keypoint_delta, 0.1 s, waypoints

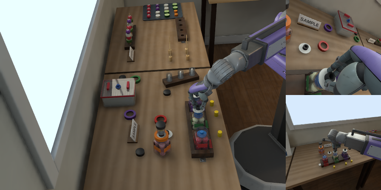R 156 927 1024, 9 99 -5, -79 10 60, 14, tips 16 32 122, 24 61 122, 7 61 123, -8 29 65, -17 31 57. Base. Camera 1071, -5 64 77, 100 9 0

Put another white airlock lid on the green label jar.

R500507498489502514509499499t501515494i499493498m500491496r500500498l501500501 B500499500
